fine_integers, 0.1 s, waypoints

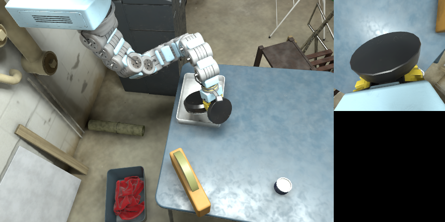R 590 -113 872, 22 -23 -95, -69 -73 2, 17. Camera 606 -733 1888, -19 49 -85, 98 19 -11
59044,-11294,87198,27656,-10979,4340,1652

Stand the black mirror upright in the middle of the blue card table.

60253,-11490,87673,28246,-8752,4207,0
